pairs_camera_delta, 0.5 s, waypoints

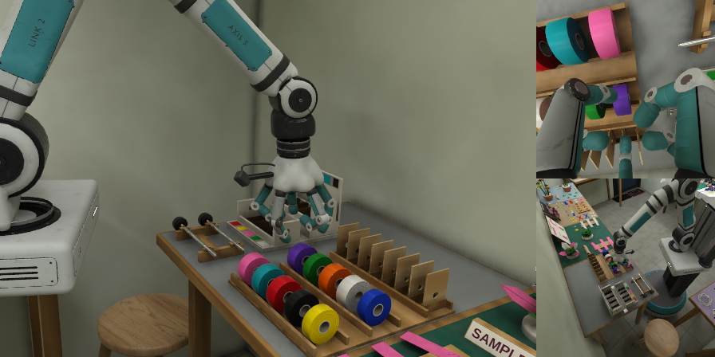R 50 98 970, 3 95 32, 55 -29 78, 59, tips 0 -30 144, 25 -8 109, 16 22 109, -32 44 147, -26 -9 108. Base. Camera 448, 4 -96 -28

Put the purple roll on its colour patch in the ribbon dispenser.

position x=-2 y=+45 z=+13 rotation rx=-0.1 ry=+0.4 rz=+0.2 thumb thumb_x=+0 thumb_y=+0 thumb_z=+0 index index_x=+0 index_y=+0 index_z=+0 middle middle_x=+0 middle_y=+0 middle_z=+0 ring ring_x=+0 ring_y=+0 ring_z=+0 little little_x=+0 little_y=+0 little_z=+0 | base forward=+0 left=+0 turn_left=+0.0
